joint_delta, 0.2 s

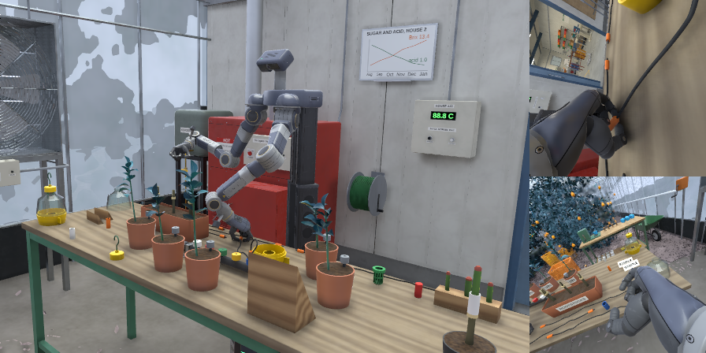R joints 42 35 14 73 60 -109 -11, 472 -363 283, 0 84 -54, 100 0 0, 22, tips 16 21 106, 16 73 108, 6 43 74, -10 40 66, -21 39 60. L joints 49 59 -119 54 91 -91 158, 323 313 -1, -18 -38 -91, 90 -44 0, 1, tips 19 -34 106, 19 -59 107, 6 -43 69, -10 -40 62, -22 -40 54. Torso joints 762. Base. Camera 891 2060 624, -35 -92 -18, -94 35 3

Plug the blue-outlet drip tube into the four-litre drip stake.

Rt500500501i500500500m500500500r500500500l500500499 L500500500500500500500511t498508500i499494501m500499506r500500504l501500501 B500500500
